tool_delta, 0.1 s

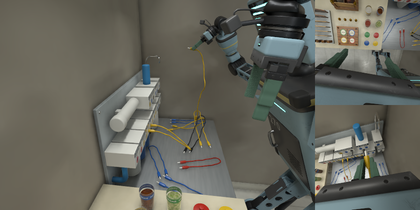R 229 96 1176, -74 67 12, 16 0 99, 14. L 193 133 332, -13 99 4, 32 0 95, 110. Base. Camera 693, -1 38 93, 100 3 0

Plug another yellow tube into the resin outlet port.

R539499464500500500486 L500501499500500500500 B500500500
